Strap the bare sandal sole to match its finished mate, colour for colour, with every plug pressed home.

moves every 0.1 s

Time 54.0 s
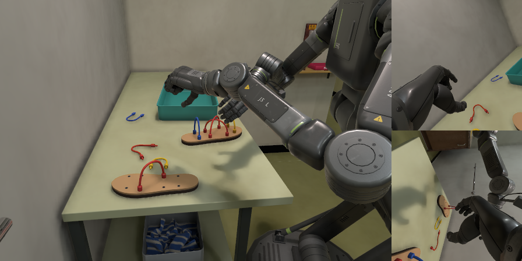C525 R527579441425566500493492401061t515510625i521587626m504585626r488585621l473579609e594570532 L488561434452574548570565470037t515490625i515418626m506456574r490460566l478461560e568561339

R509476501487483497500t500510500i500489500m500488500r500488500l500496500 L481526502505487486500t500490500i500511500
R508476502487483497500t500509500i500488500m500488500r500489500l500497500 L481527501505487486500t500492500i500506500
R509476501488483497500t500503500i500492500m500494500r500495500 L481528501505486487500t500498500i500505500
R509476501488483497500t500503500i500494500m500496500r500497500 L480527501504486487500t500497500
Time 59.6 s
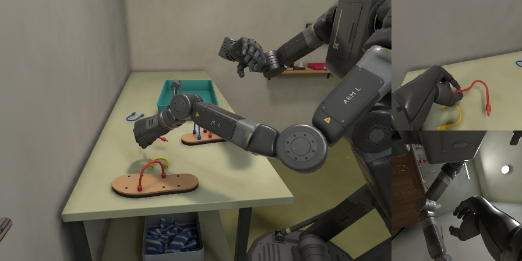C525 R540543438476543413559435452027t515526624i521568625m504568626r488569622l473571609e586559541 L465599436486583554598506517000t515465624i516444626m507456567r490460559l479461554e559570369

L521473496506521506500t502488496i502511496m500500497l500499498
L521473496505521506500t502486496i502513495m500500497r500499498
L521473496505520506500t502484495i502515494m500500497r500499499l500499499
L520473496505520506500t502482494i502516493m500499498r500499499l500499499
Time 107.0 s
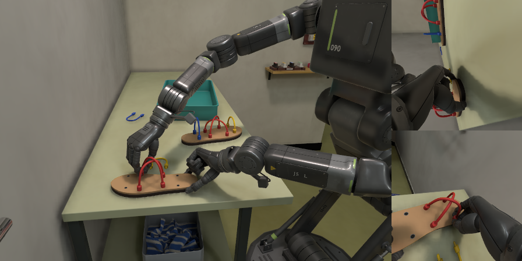C525 R465610408491599491428487432000t516544623i522565626m504548624r487550622l473553609e527538492 L498615402424564489515500401038t515488624i514415626m507455562r490457556l478459551e603571345

Rt500498500i500501500m500502500r500503500l500502500
R501498500t500499500i500502500m500503500r500503501l500503500
R502498500t500498500i500503500m500503500r500504500l500503500
R503497499t499492500i500505499m500509500r500508500l501506500
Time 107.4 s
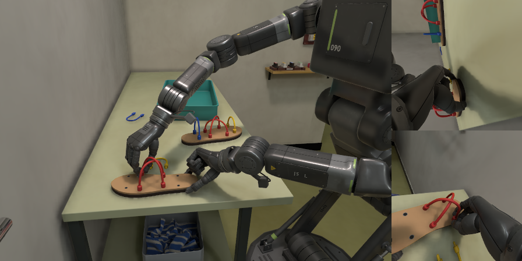C525 R465609408491599491428487432003t516541624i522567627m504550624r487553622l473555609e527538492 L498615402424564489515500401038t515488624i515415626m507455562r490457556l478459551e603571345

R505495498t499491500i499502499m500511500r500510500l500506500
R505493497i499499500m500510501r500507500l500506500
R505492497t500496501i499496500m500507501l499505500
R504494497i500495500m500504501
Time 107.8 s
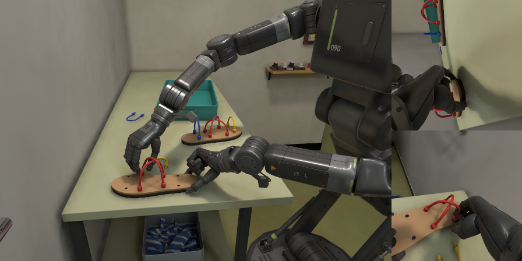C525 R466608407491599491428487432018t515532624i521569626m504562625r487563622l473563609e526538492 L498615402424564488515500401038t515488624i515415626m507455562r490457556l478459551e603571345

R503496499i500495499m500501500 Lt501480497
hold
Ri500498500m500499500
hold
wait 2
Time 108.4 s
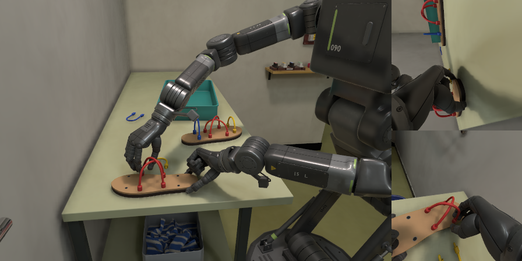C525 R467607407491599491428487432017t515531625i521563626m504563625r487563622l473565609e526537493 L498615402424564489515500401038t515488624i515415626m507455562r490457556l478459551e603571345

hold
hold
R501499501
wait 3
R501501500502499502500t500505500i500495500m500496500r500496500l500496500
R500502499503499505500t500506500i500494500m500495500r500495500l500495500
R500504498504500507500t500506500i500494500m500495500r500495500l500495500
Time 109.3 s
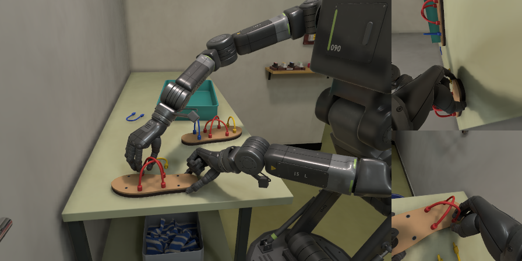C525 R467607407488599493429486431011t515535625i521559626m504560625r487560622l473562609e526538492 L498615402424564489515500401038t515488624i515415626m507455562r490457556l478459551e603571345

R500504499504500507500t500506500i500493500m500501500r500495500l500495500
R500504500504500505500t500505500i500493500r500495500l500495500
Rt500506500i500493499r500494500l500495500
Rt500503499i500493498m500499500r500495500l500495500
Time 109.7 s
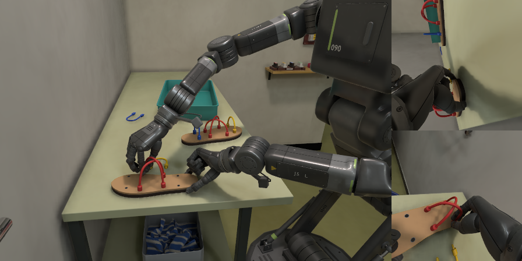C525 R466608406481598496430484430004t515539625i522554627m504561625r487555622l473556609e527539491 L498615402424564489515500401038t515488624i515415626m507455562r490457556l478459551e603571345

R501503502t501511496i499492497m500496499r500496500l500496500
Rt501512496
Rt501510497
hold
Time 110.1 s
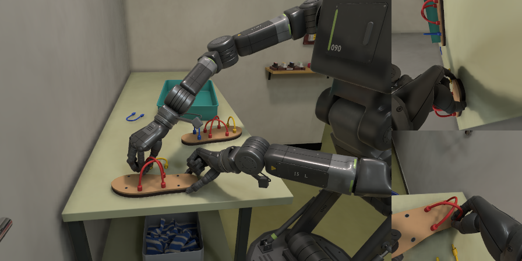C525 R466608406481598497430484430001t515540625i522553626m504558625r487550622l473552609e527539491 L498615402424564489515500401038t515488624i515415626m507455562r490457556l478459551e603571345

hold
R500504502
R500505503500501499500
R500507503499501497500
R500509504499501496500
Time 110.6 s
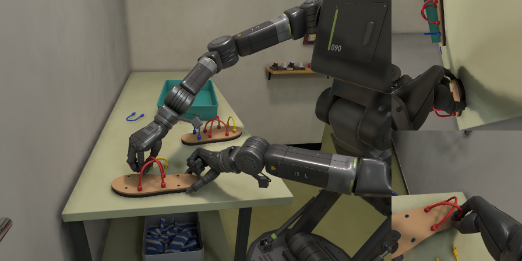C525 R466608406482598496429484431001t515540625i522553626m504558625r487550622l473552609e527539491 L498615402424564489515500401038t515488624i515415626m507455562r490457556l478459551e603571345

R499510504499500496500
R499512505499500496500t501511497
R499513505t501512496i499492497
R500514505500501497500t502513495m500498499 Lt500480497
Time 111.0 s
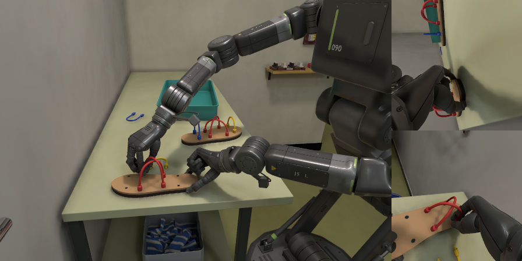C525 R466608406486599493429485431001t514540625i522553626m504558625r487550622l473552609e527539490 L498615402424564489515500401038t515488624i515415626m507455562r490457556l478459551e602571345

R500514505t502514495i499491497
Rt502515495
Rt502516494i498490496
hold
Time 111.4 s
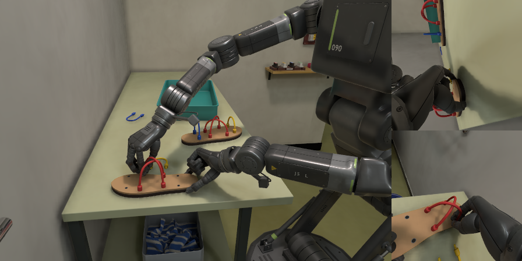C525 R466608406487599493429486431000t515540624i522552626m503559624r487550622l473552609e527539490 L498615402424564489515500401038t515488624i515415626m507455562r490457556l478459551e602571345

Rt502518493i498489495m501496499
hold
Rt503520492i499488495m501495499
R499512505
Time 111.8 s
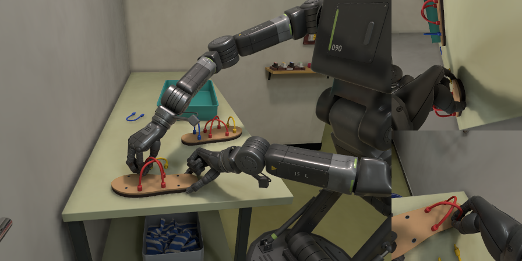C525 R466609406487599493429486431000t514541624i521552626m504559624r487550622l473552609e527539490 L498615402424564489515500401038t515488624i515415626m507455562r490457556l478459551e602571345

R499512506t503522491i498487495
R498512506
R498511507t503523490i497486494m500494498
R497511508t503524490i498485494m500493498
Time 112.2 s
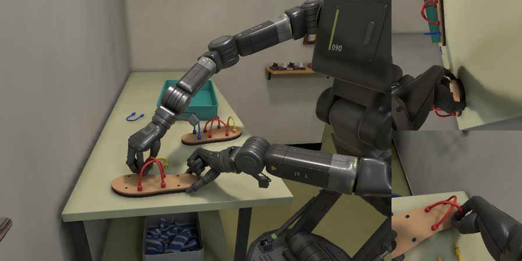C525 R466609407487599493429486431000t514542624i520552626m503560625r487550622l473552609e527539490 L498615402424564489515500401038t514488624i515415626m507455562r490457556l478459551e602571345

R497511509t503525489i499484493m501493498
R497507507t504525488
hold
Rt503526487i496487494m501490497
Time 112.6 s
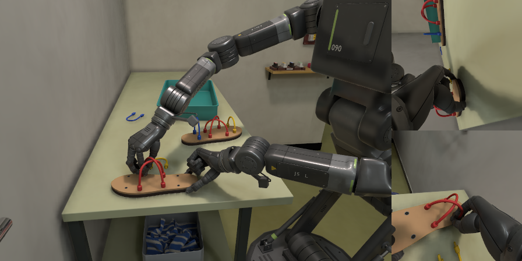C525 R466610408488599493429487431000t515544623i524549625m504561625r487550622l473552609e527539491 L498615402424564489515500401038t514488624i515415626m507455562r490457556l478459551e602571345

Rt503527487i496486494
Rt504528486i496485493m500490496
hold
L500499500
Ri499484492
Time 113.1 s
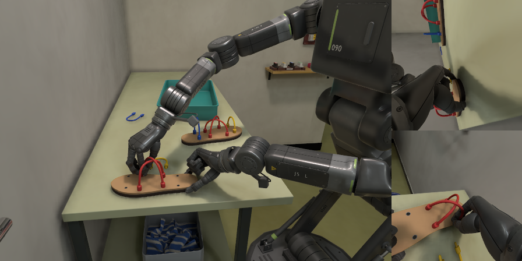C525 R466610407488599493429487431000t512544623i520550625m502562626r487550622l473552609e527539491 L498615402424564489515500401038t514488624i515415626m507455562r490457556l478459551e602571345

hold
hold
Rm502489496 L500500500
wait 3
R498505503i497485493 L500499501t501482498i502519498
